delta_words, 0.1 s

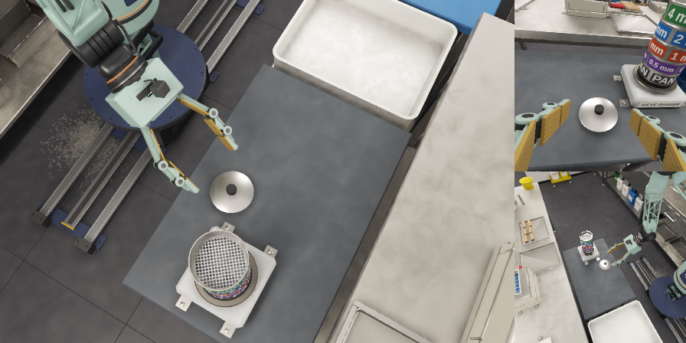R -100 886 345, 58 66 -48, -63 0 -77, 115. Camera 983, 0 94 35, 100 0 0

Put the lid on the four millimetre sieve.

R right 14 down 18 near 11 tipaway 0 close 40
